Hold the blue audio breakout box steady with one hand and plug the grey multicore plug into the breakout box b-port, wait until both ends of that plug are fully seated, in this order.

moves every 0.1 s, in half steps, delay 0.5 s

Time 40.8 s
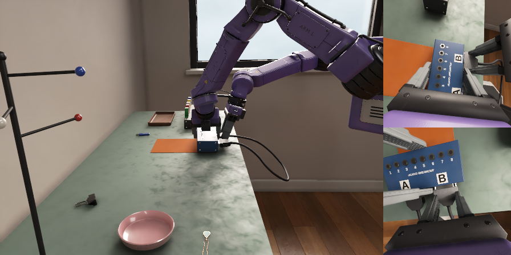C518 R529599518468595498500502600039e627525531 L512595510506580560600496495076e548485441

hold
R503500501500500500514
R503500501500500500513 L500496500
R503498501
R502494499
R504486499 L504496500
R511474500
R519460499 L504498500499500498514
R535446498 L503498501499500498513
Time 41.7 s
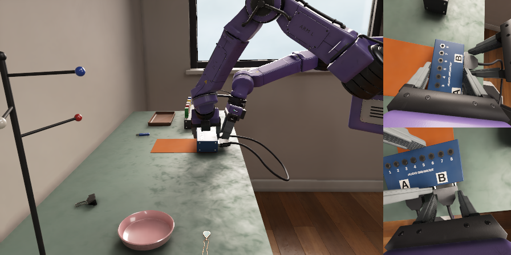C518 R530599518468595498500502600052e627525531 L512595510506580560600496495076e548485441

R549434495 L502498499
R567428492 L502492499500500500500
R581426489 L502482499
R589430487 L505462496
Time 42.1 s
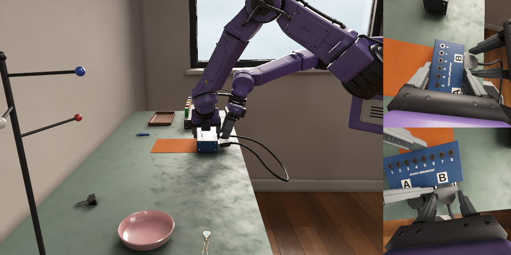C518 R530596518468595498500502600052e628522533 L512595510506580560600497495078e548485441

R587434487 L511444490
R571448491 L523428477
R553462493 L536418463
R530480495 L550414450
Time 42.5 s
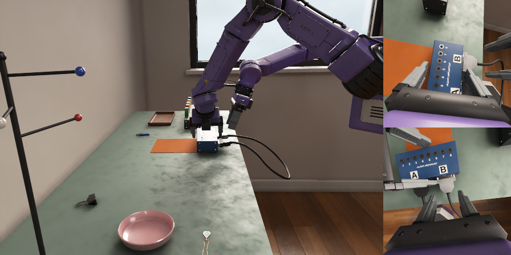C518 R539586517468595499500501600052e636510542 L513594510506580560600496495089e549484441

R514490497 L555418446e574428452
L550434452
L537452463
L524472478
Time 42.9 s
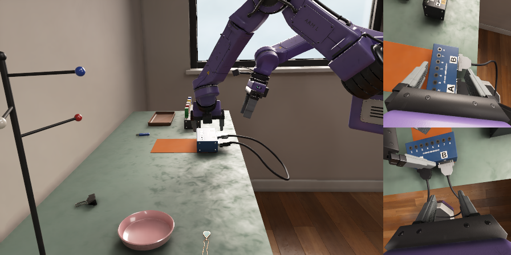C518 R552576516468595499500502600052e645501548 L515585508506580560600496495089e555476438

R500500500 L511488490
hold
hold
hold
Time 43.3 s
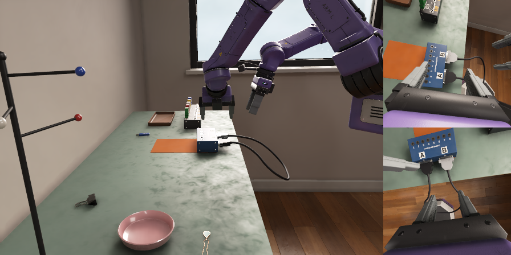C518 R554574515468595498500502600052e646500549 L523572500505580560600497495089e566466430

hold
hold
hold
L498502501
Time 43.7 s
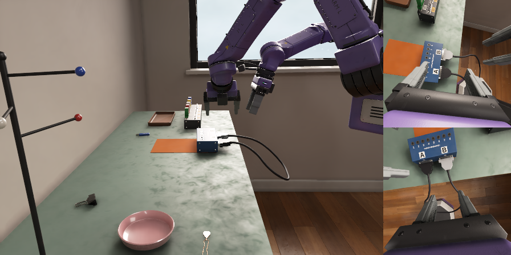C518 R554574515468595498500502600052e646500549 L525569498506580560600496495089e567465429

hold
hold
hold
hold
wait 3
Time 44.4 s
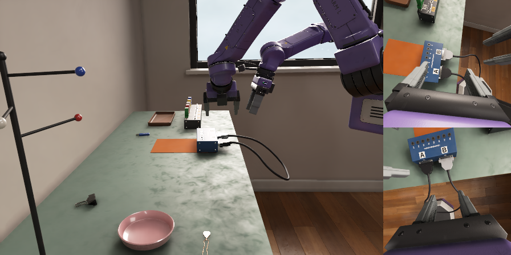C518 R554574515468595498500502600052e646500549 L525570498506580560600496495089e567465429

hold
hold
hold
hold
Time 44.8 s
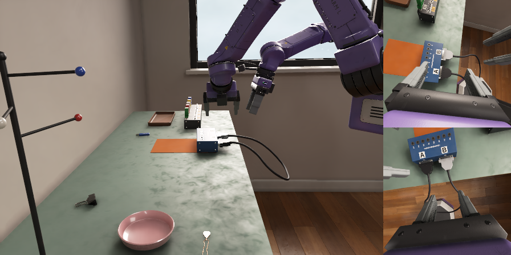C518 R554574515468595498500502600052e646500549 L525570498506580560600496495089e567465429

hold
hold
hold
hold
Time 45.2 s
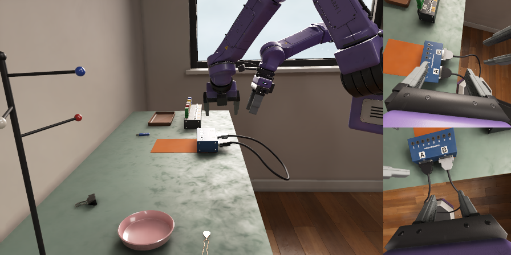C518 R554574515468595498500502600052e646500549 L525570498506580560600496495089e567465429

hold
hold
hold
hold
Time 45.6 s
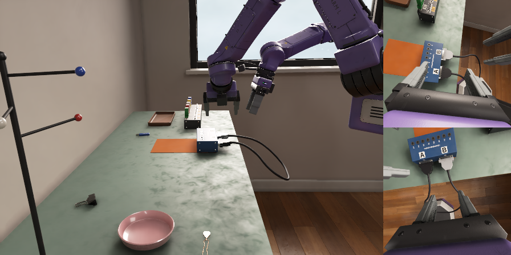C518 R554574515468595498500502600052e646500549 L525570498506580560600496495089e567465429

hold
hold
hold
hold
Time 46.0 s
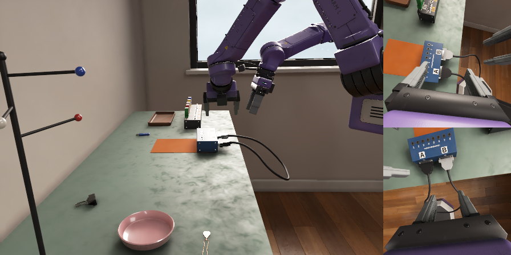C518 R554574515468595498500502600052e646500549 L525570498506580560600496495089e567465429

done
